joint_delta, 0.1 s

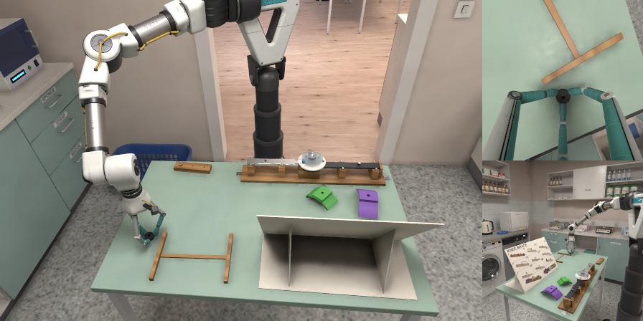R joints 78 76 -120 68 -75 50 -108, 417 -604 14, 0 0 -100, 10 -100 0, 23, tips 0 -17 198, 16 10 198, -15 10 198. Torso joints 500. Base. Camera 1171 -495 877, -74 22 -64, 34 94 -7

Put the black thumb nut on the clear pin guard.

R533523508547459530508485t500517494i477487490m523486490
